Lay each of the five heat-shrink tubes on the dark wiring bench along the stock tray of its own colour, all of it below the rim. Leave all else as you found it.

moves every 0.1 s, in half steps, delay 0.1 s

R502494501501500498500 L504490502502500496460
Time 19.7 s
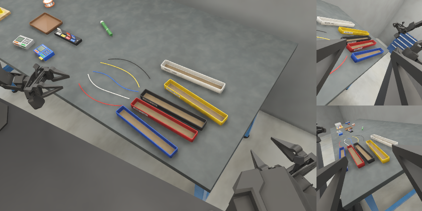C554 R556664333451508587587501549066 L405673401600509496498477403066

L505498509504506502460
L509510519511514509469
L513522534515520515500
L514526541521524518500
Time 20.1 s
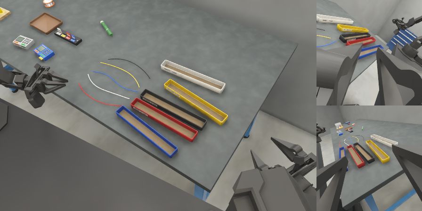C554 R556664333451508587587501549066 L406676402599514491493481402020

L513528541522528520500
L511528535523530521500
L510528537523530521500
L510528537523530521500
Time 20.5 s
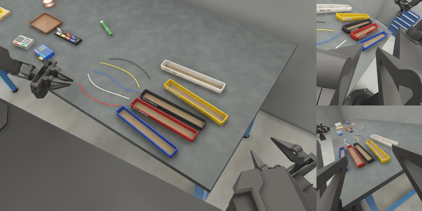C554 R556664333451508587587501549066 L407682408592530476478491403020

L511528540523530521500
L513528541523530521500
L513528541526530520500
L513528541526530520500
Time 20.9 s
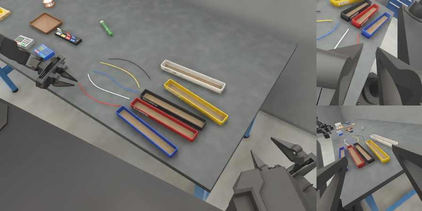C554 R556664333451508587587501549066 L408688413582545465462498407020

L513528541526530520500
L512528542523530521500
L512522538520524515500
L509510528514514508500
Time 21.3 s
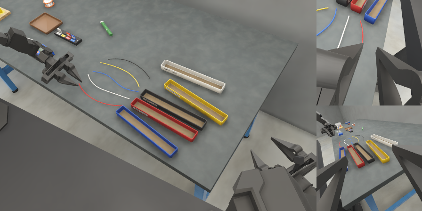C554 R556664333451508587587501549066 L409693417571557459450502414020

hold
hold
L509492510504500500500
L518508504510500507500
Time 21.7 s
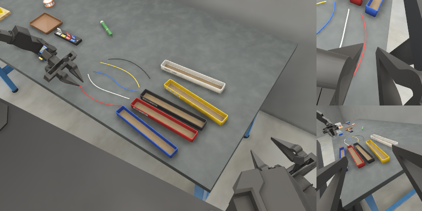C554 R556664333451508587587501549066 L409695418568560459447503415020

L531528494520502515500
L545546483524506519500
L554556478523508517500
L549556482519506511500
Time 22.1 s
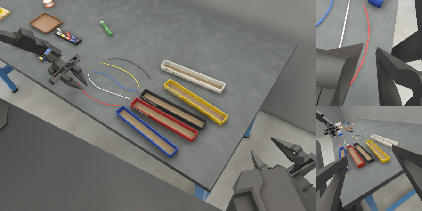C554 R556664333451508587587501549066 L413702416561570464445505417020

L540552489
L529544493
L523536497
L517520501503500497500
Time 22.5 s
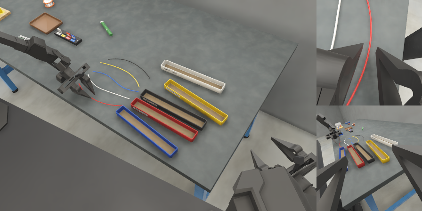C554 R556664333451508587587501549066 L417712414558574466444507418020

hold
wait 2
L514492502
L514496502
hold
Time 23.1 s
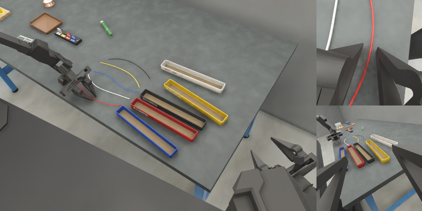C554 R556664333451508587587501549066 L417714414558574467444507417020

hold
hold
L511496500502502496486
hold
hold
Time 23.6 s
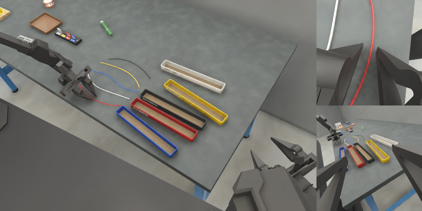C554 R556664333451508587587501549066 L417714413558574466443507418006

hold
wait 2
L510496507503500499511
hold
hold
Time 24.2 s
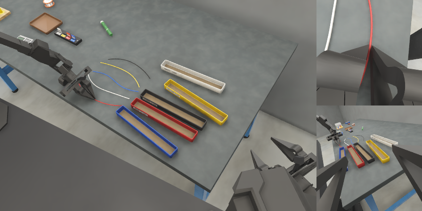C554 R556664333451508587587501549066 L417714414558574466444507418014

L508496501
hold
hold
L508496501501500498491
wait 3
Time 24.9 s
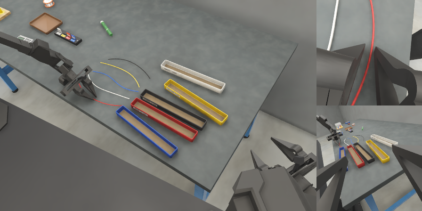C554 R556664333451508587587501549066 L418714414558574466443507418013

hold
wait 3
L514462504504500495500
L519430502505502493500
L526396501507502490500
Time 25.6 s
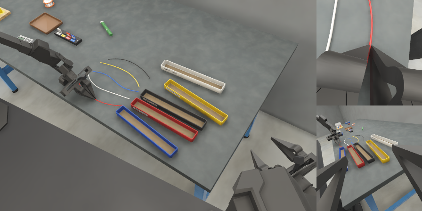C554 R556664333451508587587501549066 L417714414558574466444506418002

L537368495509504484500
L551358488513504481500
L564358478513504480500
L589378467514506482500
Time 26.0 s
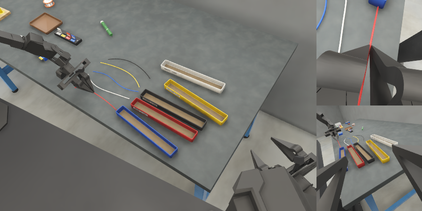C554 R556664333451508587587501549066 L421698413560573468444510418002

L609406456514506484500
L626434447514504484500
L636456440511504485500
L639474437510502487500
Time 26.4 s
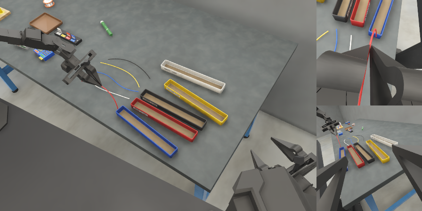C554 R556664333451508587587501549066 L439687405564571471443519420002

L641480438510502487500
L640480440510502487500
L640478440510502487500
L635480442510502487500
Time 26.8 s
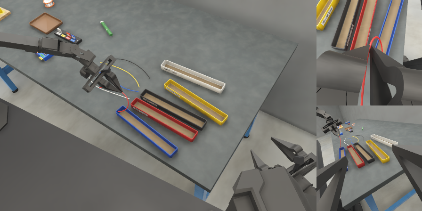C554 R556664333451508587587501549066 L457687397566570474444524421002

L628484443509504489500
L617492449507504488500
L603496454507502490500
L586500464
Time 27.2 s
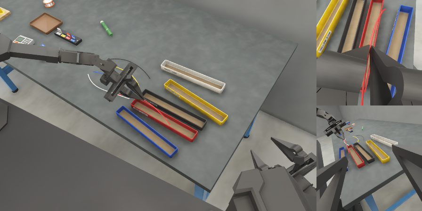C554 R556664333451508587587501549066 L477690388568569476444528422002

L570500470504502491500
L549492478
hold
hold
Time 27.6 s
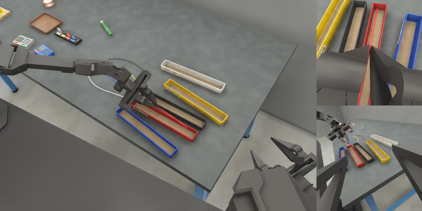C554 R556664333451508587587501549066 L485694384569569476443530423002

hold
hold
hold
hold
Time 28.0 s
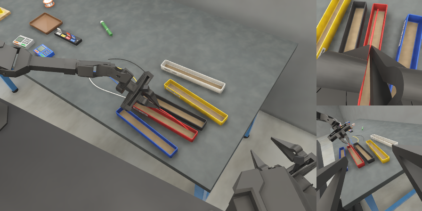C554 R556664333451508587587501549066 L485694384569569476443531424002

hold
hold
hold
hold
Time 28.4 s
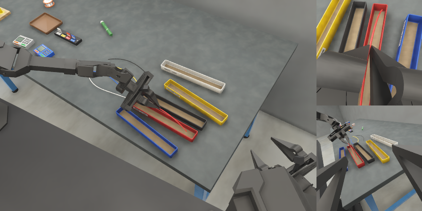C554 R556664333451508587587501549066 L485694384569569476443531424002

hold
hold
hold
hold
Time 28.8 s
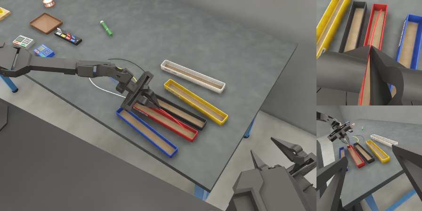C554 R556664333451508587587501549066 L485694384569569476443531424002

hold
hold
L509492495497502492500
L509514495494502493500
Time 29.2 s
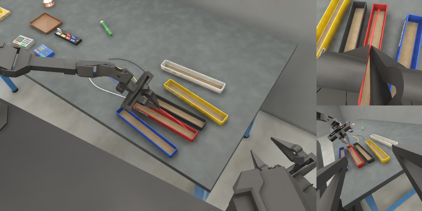C554 R556664333451508587587501549066 L485694384569569476443530423002

L507530499
L506538507497500497500
L512528516500500496500
L518516523501498494500
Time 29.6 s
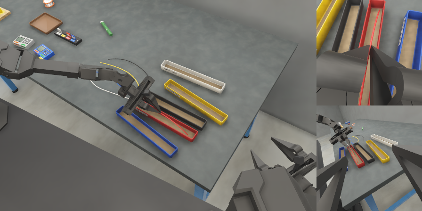C554 R556664333451508587587501549066 L486702383569568473442530424002

L522508525502498495500
L523498521502496495500
L520492515
hold
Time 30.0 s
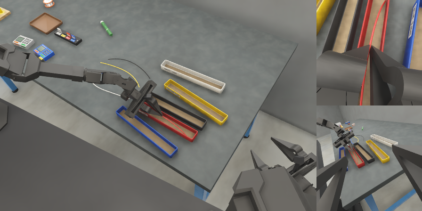C554 R556664333451508587587501549066 L487707385568568474442530424002

hold
hold
L515468506501498494506
hold
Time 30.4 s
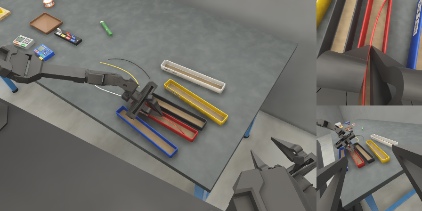C554 R556664333451508587587501549066 L487708385568569475442530424006

hold
hold
L511464505
L506436507500500491500
L497404512
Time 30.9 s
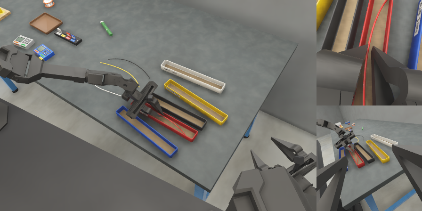C554 R556664333451508587587501549066 L487708385568569475442530424006

L486378522500500489500
L475360537
L459368554494500489500
L443384564485500489500
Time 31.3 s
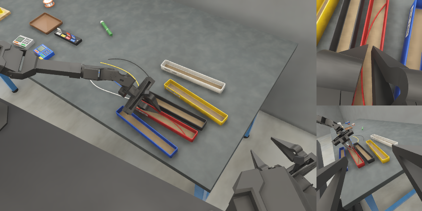C554 R556664333451508587587501549066 L483699387568569474441530425006

L438400571474502491500
L441412568469500491500
L460426550475500491500
hold
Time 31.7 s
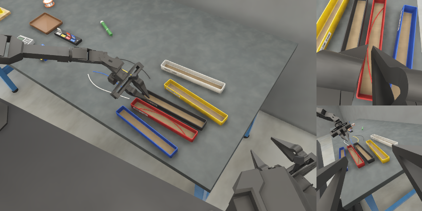C554 R556664333451508587587501549066 L473691397568565464440520423006

hold
L502448496
hold
L501450503500500491514
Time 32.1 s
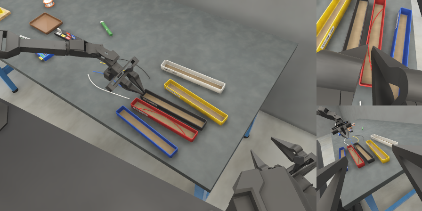C554 R556664333451508587587501549066 L471690399568563462440516421006

L482452525
L460454550
L438454580500498491500
L423456599
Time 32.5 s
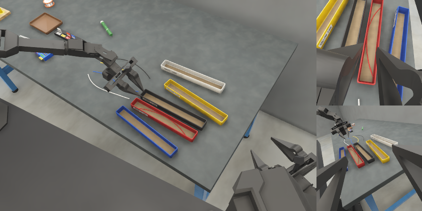C554 R556664333451508587587501549066 L467690401567563460439516422020

L416458605497494492500
L412462601496496494500
L411468598496496494500
L411474598496498494500
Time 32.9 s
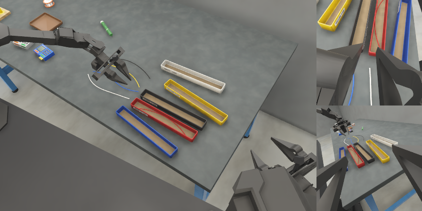C554 R556664333451508587587501549066 L453690417568562460440514421020

L409480597496498494500
L409486597496498494500
L405500596495498496500
L407512592495498498500
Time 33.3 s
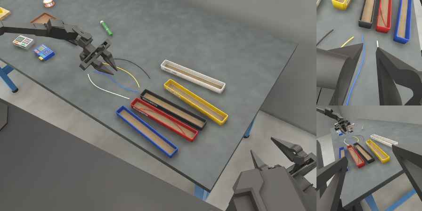C554 R556664333451508587587501549066 L438693432567561458441511420020

L414512591
L424514589496498498500
L432514579
L443508569499498497500
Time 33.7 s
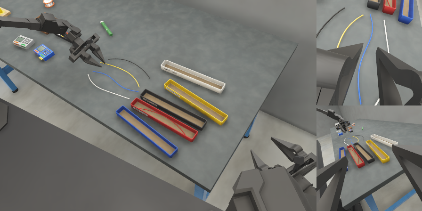C554 R556664333451508587587501549066 L423698446568560457442507419020

L464500552
hold
hold
hold
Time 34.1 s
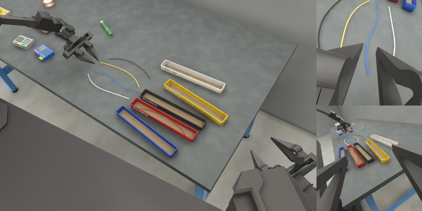C554 R556664333451508587587501549066 L417700452568559457442506418020

L521494498511498505500
L534508487516496514500
L548526475519496517500
L554536467518498514500
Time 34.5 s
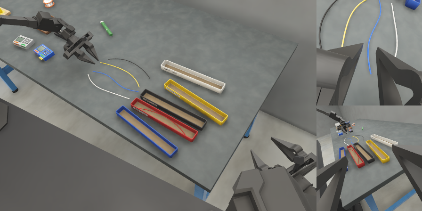C554 R556664333451508587587501549066 L419702452565564460444506417020

L549540474514500508500
L538542484
L527534492
L522522499
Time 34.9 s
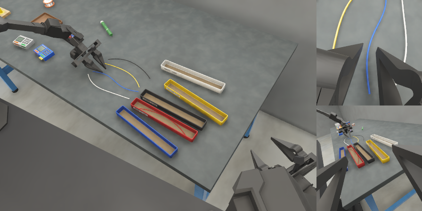C554 R556664333451508587587501549066 L425711446561571464443507418020

L519508502
hold
hold
hold
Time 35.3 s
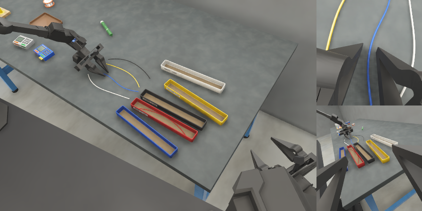C554 R556664333451508587587501549066 L426713446561571464444507418021

L513494501503502497485
hold
L513494506
hold
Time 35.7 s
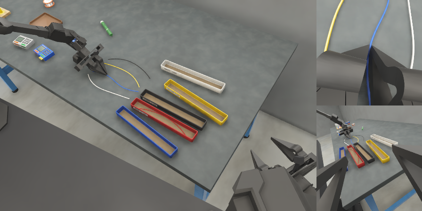C554 R556664333451508587587501549066 L426714446561570464443507418003

hold
L513494506505500498500
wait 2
L513460501504500495500
L512426497505500493500
L513398490506502492500
L516374483507504490500
L522360475509508489500
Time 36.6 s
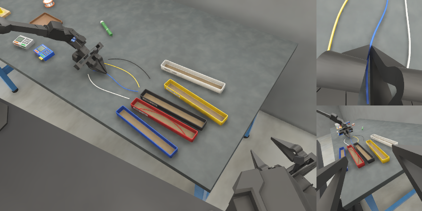C554 R556664333451508587587501549066 L426707445561570464443507418002

L528352466511510485500
L537356446514512484500
L543370427514510484500
L553396405511510485500
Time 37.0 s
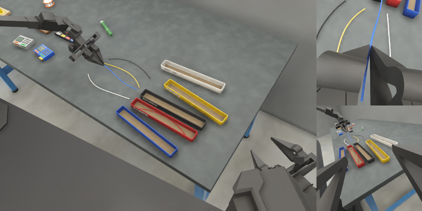C554 R556664333451508587587501549066 L430688438563569464440513421002

L558426388510508487500
L562450379508508486500
L565466378508506486500
L564482380507506488500
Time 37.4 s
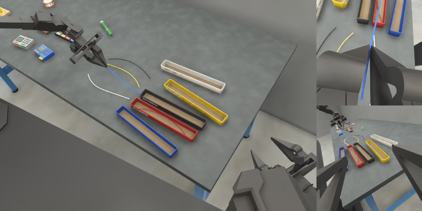C554 R556664333451508587587501549066 L438683423564568464437518424002

L564492380507504490500
L567488383507504488500
L571482383507504488500
L569484388507504490500
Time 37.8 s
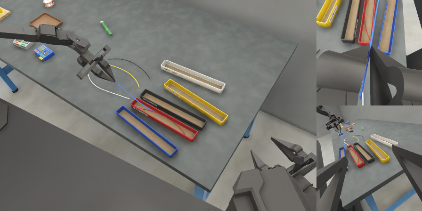C554 R556664333451508587587501549066 L448684405566567464436524427002

L568482397507504490500
L562488409505502489500
L555498419505502489500
L548504431504502491500
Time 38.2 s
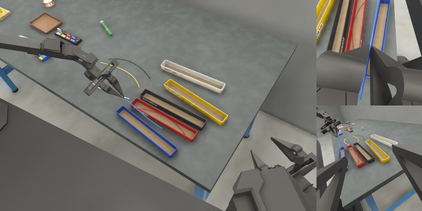C554 R556664333451508587587501549066 L457686387566566465435528430002

L540504443504502491500
L530496463
hold
hold
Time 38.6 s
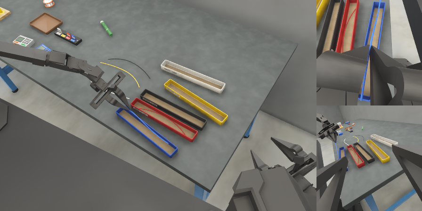C554 R556664333451508587587501549066 L461690380567566465434530431002

hold
hold
hold
hold
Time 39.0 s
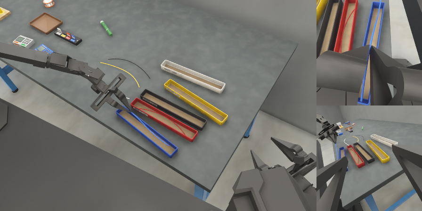C554 R556664333451508587587501549066 L461690380567566465435530431002

hold
hold
hold
L507496503497500492500
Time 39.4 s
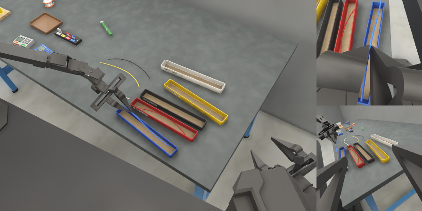C554 R556664333451508587587501549066 L461690380567566465435530431002

L500514509493498490500
L495530515490496489500
L492540523489494491500
L497540523
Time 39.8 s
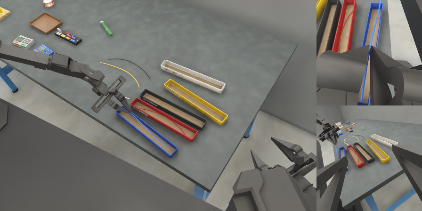C554 R556664333451508587587501549066 L460694380569562463435531431002

L501538518493494495500
L508534512495496496500
L515530511498498495500
L519524517501496498500
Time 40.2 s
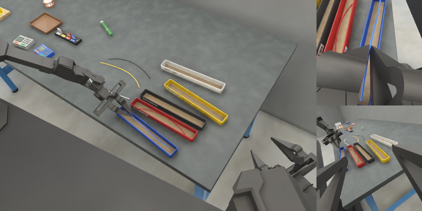C554 R556664333451508587587501549066 L460703382571560462436530429002

L523514521504496500500
L523500521
hold
hold
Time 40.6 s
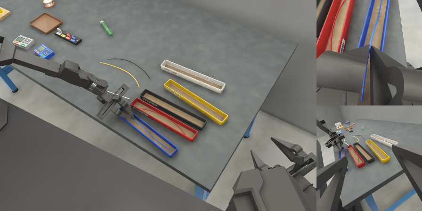C554 R556664333451508587587501549066 L461708383569562464436530429002

hold
L516478509500496496505
hold
L514478508
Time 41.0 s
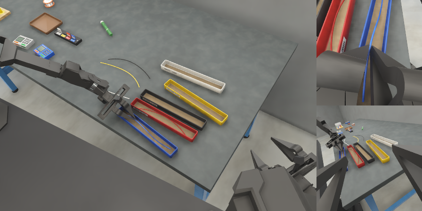C554 R556664333451508587587501549066 L461708383570562464437530429005

hold
L511472505
L507448505501500494500
L499420506500502491500
L493396516
